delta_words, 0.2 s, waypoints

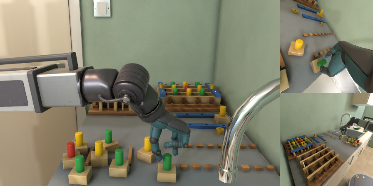R 74 342 603, 0 100 0, 87 0 49, 16, tips 15 23 122, 15 71 123, 6 36 87, -9 32 78, -18 32 70. Base. Camera 1338, 0 29 96, 100 -1 0

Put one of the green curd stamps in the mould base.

R down 10 close 1t500500500i500500500m500500500r500500499l500500501 B500500500
